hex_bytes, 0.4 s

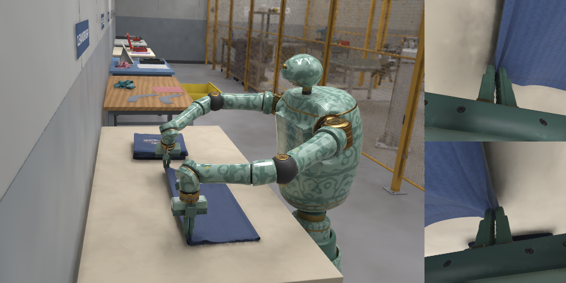R -181 694 1805, -9 91 41, -97 1 -23, 5. L -44 699 1208, 1 100 0, 97 -1 22, 5. Base. Camera 741, 2 30 95, 100 -5 0

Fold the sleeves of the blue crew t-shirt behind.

84F8FF8A5800800800FA87FD7108B8800800800F8E800800800
